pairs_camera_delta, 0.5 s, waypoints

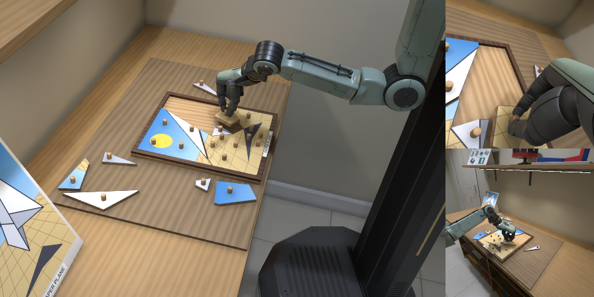R 13 -116 1423, -9 76 64, -52 -58 63, 0, tips 19 44 149, 22 71 151, 8 52 81, -13 50 71. Base. Camera 895, 8 -76 -64

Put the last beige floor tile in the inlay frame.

position x=+5 y=+20 z=+6 rotation rx=+0.0 ry=-0.1 rz=+0.0 thumb thumb_x=+2 thumb_y=+6 thumb_z=-1 index index_x=+1 index_y=-7 index_z=-2 middle middle_x=+0 middle_y=+0 middle_z=-1 ring ring_x=+0 ring_y=+0 ring_z=+1 | base forward=+0 left=+0 turn_left=+0.0
